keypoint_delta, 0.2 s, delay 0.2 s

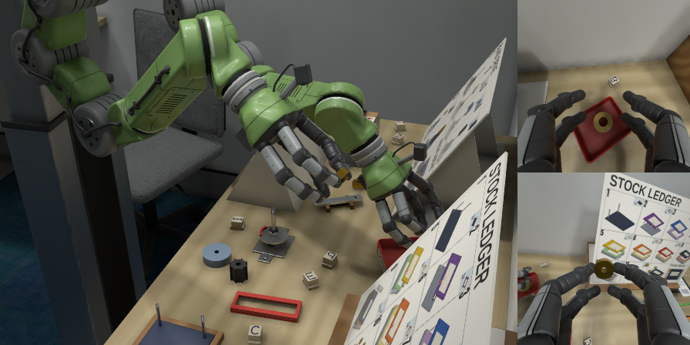R 77 430 689, 64 58 -51, -43 -28 -86, 22, tips 19 -18 147, 18 20 147, -18 13 145, -18 -13 145. L 266 639 870, 57 75 -33, -50 -1 -87, 53, tips 18 35 146, 18 -35 147, -18 -34 146, -18 35 146. Base. Camera 741, -2 51 86, 100 3 0

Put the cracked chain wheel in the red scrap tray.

R500500500494496487507504512t500503499i500496499m500502501r500498501 L501446500499500501499500501t500500500i500500500m500500500r500500500 B500500500
